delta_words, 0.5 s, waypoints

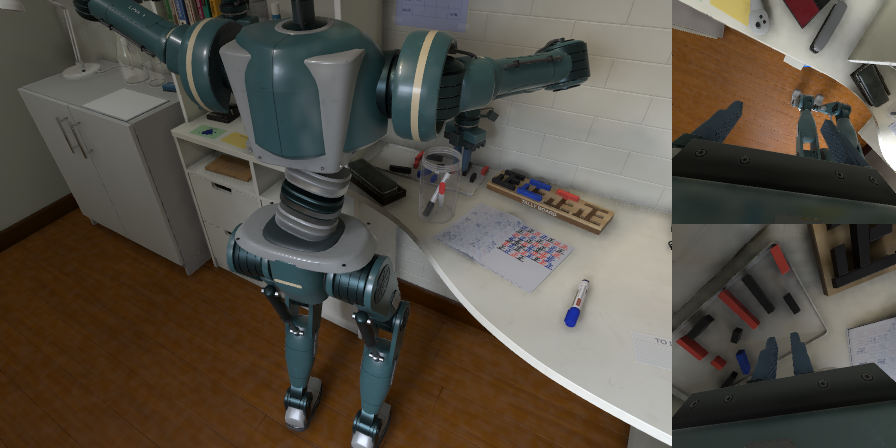R 326 691 1105, 1 100 0, 57 -1 -82, 19. L -269 401 1189, 0 100 0, 92 0 -38, 110. Base. Camera 756, -3 63 78, 100 5 0

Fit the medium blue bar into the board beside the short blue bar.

R left 94 down 16 away 47 cw 5 L right 0 tipaway 0 B500500500
